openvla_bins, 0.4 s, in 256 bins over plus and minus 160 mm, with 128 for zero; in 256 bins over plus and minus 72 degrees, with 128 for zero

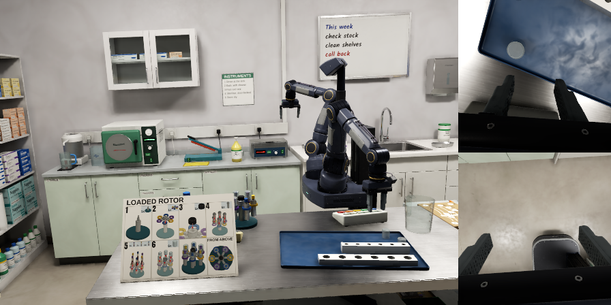R 423 -253 2613, 3 89 45, 100 -6 6, 110. L 621 234 1573, 4 98 19, -97 9 -21, 50. Base. Camera 690, -4 -98 -19

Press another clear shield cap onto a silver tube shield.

128 128 128 128 128 128 255 156 164 126 128 122 127 116 128 128 128
